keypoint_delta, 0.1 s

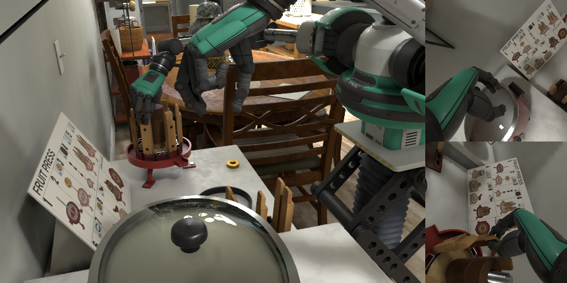R -210 375 1002, -27 96 2, -35 -8 -93, 6, tips 15 34 125, 24 54 126, 6 56 125, -10 43 56, -22 41 51. L 2 163 482, 0 100 1, 100 0 -4, 33, tips 15 -23 124, 23 -71 126, 6 -71 125, -10 -40 66, -22 -39 59. Base. Camera 591, -1 42 91, 100 3 0

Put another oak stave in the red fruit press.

R499495500501501505498501497t500500500i500501500m500501500r500499500l500500500 L499500500505500500496500501t500500500r500500500l500500500 B500500500
